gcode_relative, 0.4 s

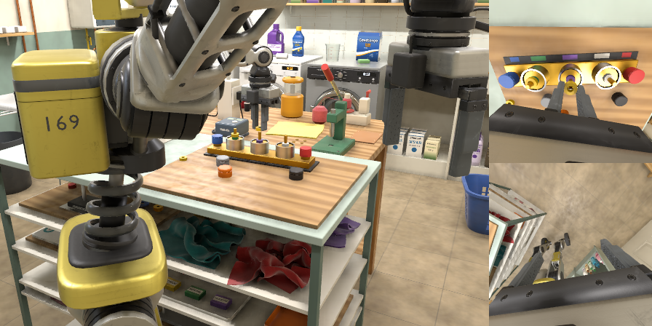R 342 -317 314, 0 0 -100, 0 -100 0, 110. L 448 509 122, 0 0 -100, 49 -87 0, 24. Base. Camera -26 -730 482, 31 89 -34, 95 -33 0

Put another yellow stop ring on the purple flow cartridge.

T2 G91 G1 X0.0 Y0.3 Z-16.7 A0.0 B0.0 C0.0 S0.4
